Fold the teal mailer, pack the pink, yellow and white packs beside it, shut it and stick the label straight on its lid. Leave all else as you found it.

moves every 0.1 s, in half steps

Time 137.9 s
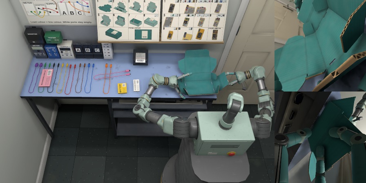C555 R652891545410544494456410498040t500472647i525514647m475514646e706877479 L582888541597525506493548413142t500609627i596445629m404445628e497875473

R469484495500500525500 L519496499
R466490495498500529500 L519496499
R463494496497500530500 L521496500
R463498496497500530500 L521498500
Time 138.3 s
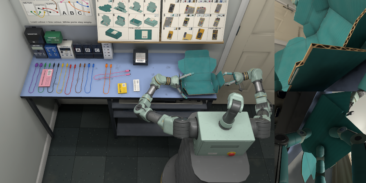C555 R646888545404528494472404498040t500472647i525514647m476514646e702881478 L586888541597525506493548413142t500609627i596445629m404445628e499876474

R465500497498500529500 L521498500m500499500
R468502496498500524500 L522498498
R474502497499500518500 L520496497
R484500496499500511500 Lm502500501
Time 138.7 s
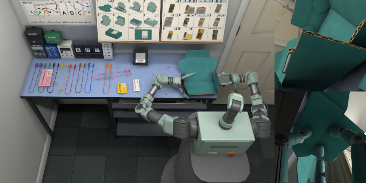C555 R640889545401513493487401499040t500472647i525514647m476514646e696885478 L589888542597525506493548413142t500609627i596445629m403444627e500876475

R493498496 L508498498m502501501
Ri499500500 L504498497m502501501
hold
R498498499
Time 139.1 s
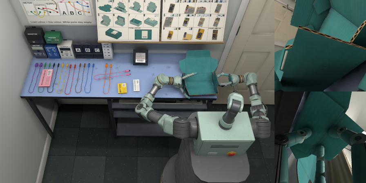C555 R639889544401511494489401500040t500472647i524514647m476514646e695886477 L590888542597525506493548413142t500609627i596445629m407446630e501876475

Lm498499498
Rm499500501 Lm497499498
hold
L501496498t500494505i494504504m500501500
L499492497t500488510i488507508m501500500
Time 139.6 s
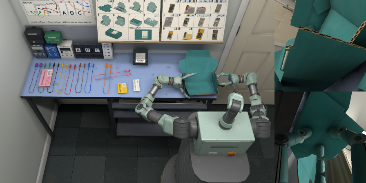C555 R639889545401511494489401500039t500472647i524514647m476514647e695886478 L590888542597525506493548413142t500606630i592447632m405446629e501876475

L496490498t500488510
L495488497t500503497i490505507m499499499
L495490497i489506509
L495492497i490506508
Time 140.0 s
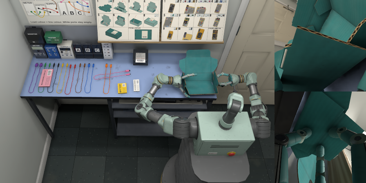C555 R639889545401511494489401500040t500472647i524514647m476514647e695886478 L589886542597525506493548413142t500605630i579454641m405445629e500876475

L495494497i490506507
L496496495i489507504
L496496495i489506502
L496496495t500495504i494504503m506503506
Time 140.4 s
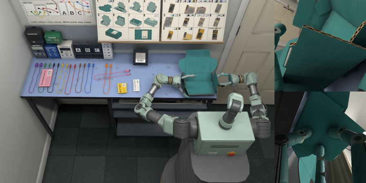C555 R639889545401511494489401500040t500472647i524514647m476514647e695886478 L588886541597525506493548413142t500606629i565462647m405445629e499875475

L496496495i498501502
Rm499500500 L496496495t500494505i497501503m508505507
hold
Lt500497502m506503503
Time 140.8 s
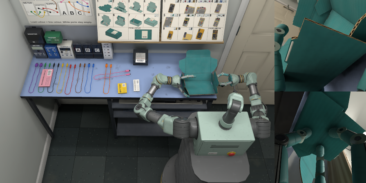C555 R639889545401511494489401500040t500472647i524514647m476514647e695886478 L587886541597525506493548413142t500601634i563463650m411449634e499875474

L502498496t500497502i498502500
Lt500497502
Ri501500500 Lt500496503i498502500m503502503
Rm500501500 Lt500494504i497502500m505504504
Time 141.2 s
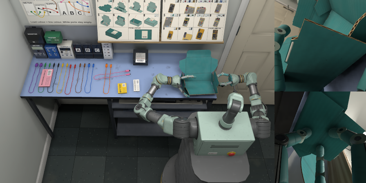C555 R639889545401511494489401500040t500472647i524514647m475514647e695886478 L587886541597525506493548413142t500599635i561465650m413449635e499875474

Lt500493504i494503501m507505505
Lm507506504
Lt500492505i493504500m509507505
Lt500492505i494504500
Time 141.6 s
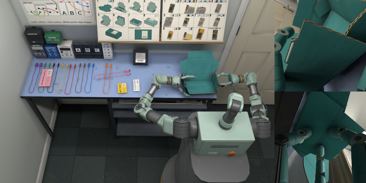C555 R639889545401511494489401500040t500472647i524514647m476514647e695886478 L587886541597525506493548413142t500595638i553469650m418452637e499875474

Lt500491505i495504500m508506505
Lt500489505i495504499m509508506
Lt500487507i494504499m512510508
Lt500485507i492505499m514513509
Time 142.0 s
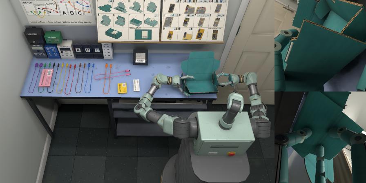C555 R639889545401511494489401500040t500472647i524514646m475514647e695886478 L587886541597525506493548413142t500591640i547474649m421453639e499875474

Rm501500500 Lt500482508i492505499m516515510
Lm516516509
Lt500482507m517518509
Lt499483507m517520509
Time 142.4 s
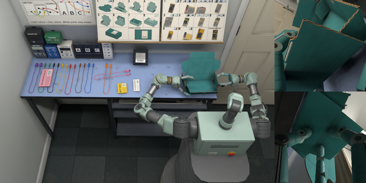C555 R639889545401511494489401500040t500472647i524513646m476514647e695886478 L587886541597525506493548413136t500590642i541477648m422453641e499875474

Ri501501501 Lt499483507i497502500
Lt499482507i496503500m517522509
Lt499481507m518522508
Lt498484506i500500501m514520507
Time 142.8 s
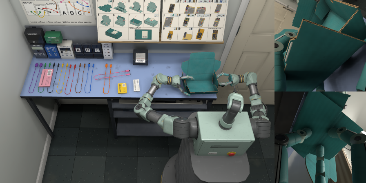C555 R639889545401511494489401500039t500472647i524514646m476514647e695886478 L587886541597525506493548413134t500591642i539478648m422455641e499875474

Ri502502501 Lt498488505i506496500m511515506
Lt499489505i508495500m509513506
Lt499489505m509512506
Lt498482507i495504500m516517508
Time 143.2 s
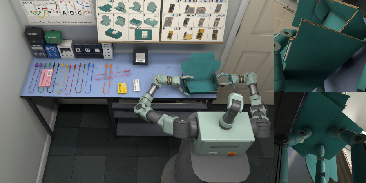C555 R639889545401511493489401500039t500472647i523514646m476514647e695886478 L587886541597525506493548413141t500591641i547474649m421455641e499875474

Ri503501501m499500500 Lt498473509i480512498m528523510
Lt498471509i479513497m530525510
R497498496 Lt498471508i488508498m530527509
L502498496t498474508i500501501m529528509
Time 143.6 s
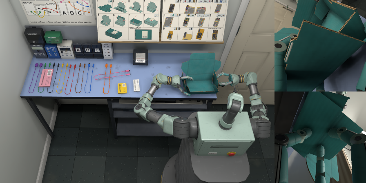C555 R639889545401511493489401500039t500472647i523514646m476514646e695885478 L587886541597525506493548413126t500589642i531483647m423456641e499875474

R497500496 L501500498t497474508i504498503m529530509
Ri504501501 L499500497t497477507i503498502m525529508
R497502496 L501500498t497480506i502499500m520526508
L499500497t497482507i502499500m517523508
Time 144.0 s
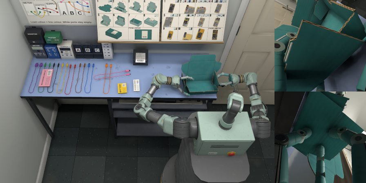C555 R639889545401511494489401500040t500472647i524515646m476515646e695886478 L586887541597525506492548413130t500589642i537479649m424458642e498875474

R499502497m499499500 L499502497t497484506i504498500m514518507
Lt497484506i502500500m515518507
L498502499t497476508i496503500m522522508
Lt497470509i488508499m529527509
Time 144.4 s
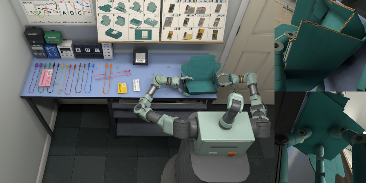C555 R639889545401511493489401500041t500472647i525515647m475514646e695886478 L586888541597525506493548413130t500588642i539479649m424458642e498875474

Ri502499501 L499500497t497467508i487509498m532529508
Rm501500500 Lt497475507i493505499m527528508
Ri501499501m501501500 Lt497480507i502499501m521525508
Lt497486505i510493501m513518506
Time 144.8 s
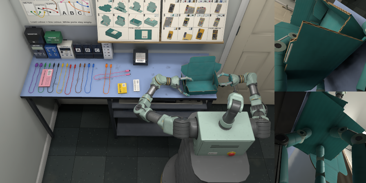C555 R639889545401511493489401500041t500472647i525515647m476514646e695886478 L586888541597525506493548413127t500588643i535481648m424458642e498876473

Ri501498500 Lt498490504i514491501m508511505
Lt498490504i510494500m508510505
Ri500498500 Lt498482506i497503500m516515507
Lt498471508i476515496m532524509
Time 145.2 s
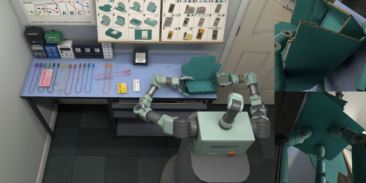C555 R639889545401511493489401500041t500472647i526515647m476514646e695886478 L586888541597525506493548413132t500586643i543476649m424457642e498876473

Lt498464508i468520492m541530508
Rm499499500 Lt498469507i480513495m539531507
Ri499498500 Lt497476507i505498503m529528508
Lt497483505i519489505m517523507
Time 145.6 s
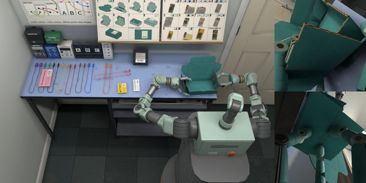C555 R640889545401511493489401500040t500472647i525514647m476514646e696886478 L585888541596526506493548413122t500585643i531484647m425457643e498875473

Rm500500501 Lt497488504i520487503m511516506
Lt498490504i510493500m509513505
Lt498492504m508510505
Ri499500500 Lt498483506i490506500m518517508
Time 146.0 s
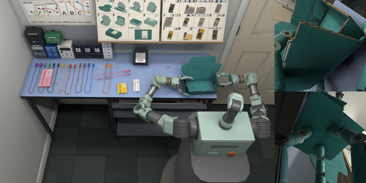C555 R640889545401511494489401500040t500472647i525513647m476514647e695886478 L586888541597525506493548413135t500587643i545474648m423457642e498876473

Ri500501500 Lt498471507i476515496m532525508
R497498496 L504496497501500498500t498466508i471518494m540529508
R500496496501500498500 Lt498466507i483511496m541531507
R501494494i500501500 L506496497504500497500t498468507i499501502m540533507
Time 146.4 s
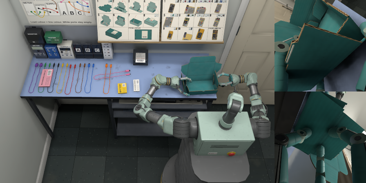C555 R640889545401511494489401499040t500472647i524513647m476515647e696886477 L585888541597525506493548413116t500584644i524487645m425457642e498876473

R502492492500502496500 Lt497470506i508496504m535533507
R502492492500502496500m500499500 L506496497505500498500t497478506i510494504m525529508
R504492493500502496500 Lt497485505i509495501m516523507
R504494493 L504498497504500497500t497487505m514520507
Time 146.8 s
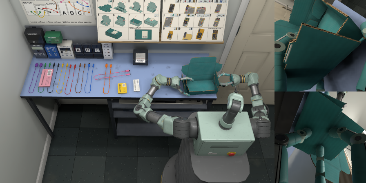C555 R641888544401513496487401499040t500472647i524514647m475514647e697886476 L586888540597525507493550414128t500585643i538478649m425457642e498876473

Rm500499500 Lt497481506i496503499m524525508
R500496496 Lt498468507i484510497m535531507
Rm501499500 Lt498466507i482511496m538533506
Lt497474506i492505499m530530507
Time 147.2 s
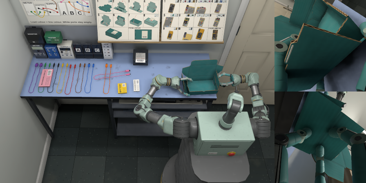C555 R641888544401513496487401499040t500472647i524514647m476514647e698886476 L586889541597524507493551414117t500583644i527485646m427459643e498876473

Lt497482506i508496503m519525507
Lt497488505i517490503m511517506
Rm500500499 Lt498493504i518490501m506510505
Lt499495502i513493499m504506503
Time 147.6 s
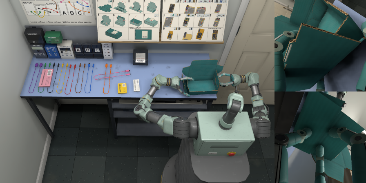C555 R641888544401513496487401499039t500472647i524514646m476513646e698886476 L586889540597524507493551414134t500587643i545475649m424458643e498876473

Rm500501500 Lt499491503i504498499m507507504
Lt499482506i485509499m520515508
Lt499466508i464520491m543527508
Lt499464507i467518491m544530507
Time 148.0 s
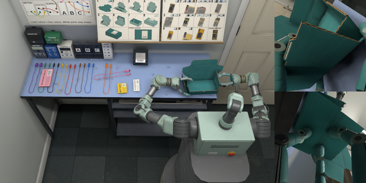C555 R641888544401513496487401499039t500472647i524514646m476514646e698886476 L586889541597525507493551414115t500582645i526485645m428457644e498876473

Lt499465506i484508496m542532506
Lt498473505i508495504m532531506
Rm499500501 Lt498482505i522488507m521528507
Lt497488504i522488505m512524506
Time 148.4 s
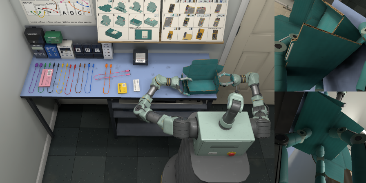C555 R641888544401513496487401499039t500472647i524514646m476514646e698886476 L586889541597525507493550414123t500583644i536479649m429456643e498876473

Lt500489504i507496499m509521506
Li516490498m511520506
Ri501500501 Lt500486505i519489498m514517506
Li520488497m516516507
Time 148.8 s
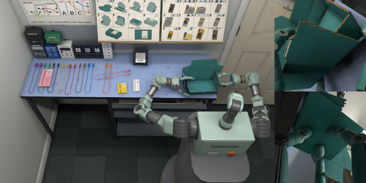C555 R641888544401513496487401499039t500472647i524514647m476514647e698886476 L586889541597524507493551414141t500585644i555468648m425459643e498876473

Li515491497
Li511494498
R496498498501500498500 Li507496499m516515506
Ri502500500 Li506497499m516514506
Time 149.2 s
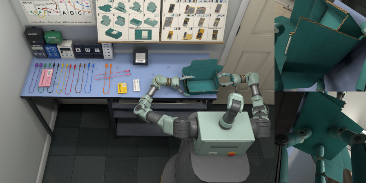C555 R641888544401514495486401499039t500472647i524514647m476514647e698886476 L586889541597524507493551414142t500585644i569460645m426459644e498876473

Lt499486504i506496498
hold
hold
Rm498501501
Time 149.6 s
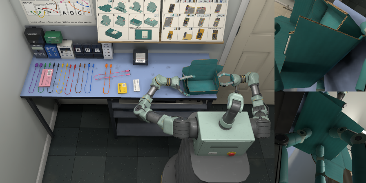C555 R641888544401514496486401499039t500472647i524514646m476514646e698886476 L586889541597524507493551414142t500584644i574457643m427459644e498876473

hold
hold
hold
Ri501500501
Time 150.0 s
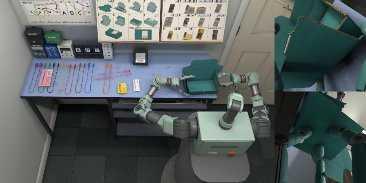C555 R641888544401514496486401499039t500472647i524514646m476514647e698886476 L586889541597524507493551414142t500584644i574457643m427459644e498876473

Rt500504500i497498501m503498501
R497498496499500502500t500505500i496498500m504498500
R496496498500500504500t500505500i495497500m505497500
R496496498501500507500t500503499i495498498m505497498
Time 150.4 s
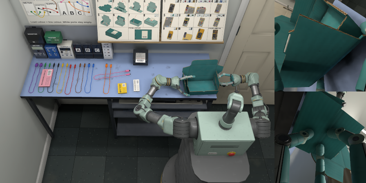C555 R641888544401512496488401499030t500477647i521512647m480511647e698886476 L586889540597524507493551414142t500584644i574457643m427459644e498876473

R495496497501500507500t500511496i486492494m515492494
R496496495501500507500t500518492i478487488m522488488
R497496496498500508500t500516492i480489488m520489488
R499496497500500509500t500491504i510506505m490506505
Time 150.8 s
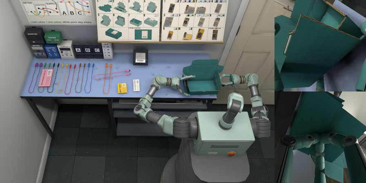C555 R641887544400507496493400500000t500491641i506502640m494502639e697887475 L586888540597524507493551414142t500584644i574457643m429459644e498876473

R499498497499500511500i512508507m487508507
R499500497500500513500
R499502497499500518500t500493503i506504503m493504503
R496502498500500521500t500495502i504503502m495503502
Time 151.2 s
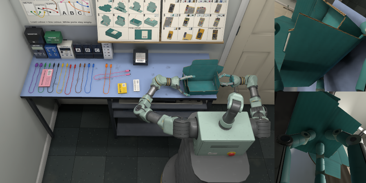C555 R641887544400500496500400500022t500481646i517510646m483509646e695888475 L586889541597524507493551414142t500584644i574457643m428459644e498876473

R496502498499500518500t500495503i503502502
R493502496501500512500t500495502i501500500m500501500 L502496496
R490502497t500494503i499499500m501500500 L499498497
R487502495t500494502i499499499 L497498496
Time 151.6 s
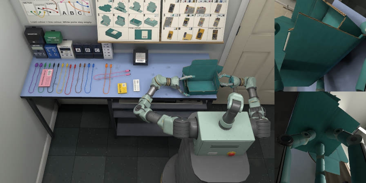C555 R641888544400492496508400500026t500481646i519511647m481511647e693889476 L585889541597525507493550414142t500584644i574457643m428459644e498876473

R486504497499498502500 L497500496
R486504497t500493503 L497500496
R486504497t500492503 L497500496
R486504497
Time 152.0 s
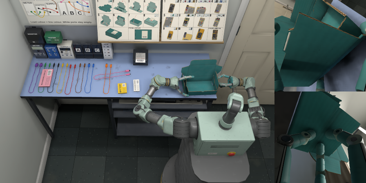C555 R639889544401491495509400500025t500481646i518510646m481511647e692889476 L584889540597525507493550414142t500584644i574457643m428459644e497876472

R487504495t500491503
R488502496
Rt500490503
hold
Rt500489503
Rt500488504
Rt500484503i504502500m497502500
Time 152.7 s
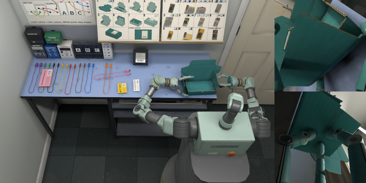C555 R639889544401491495509400500025t500481645i518510646m481511647e691889476 L584889540597525507493550414142t500585644i574457643m428459644e497876472

R493498496500500500500t500479503i506504500m494503500
R493496496500502500500t500479503m495503500
R494494494t500482503
R494494494500502500500
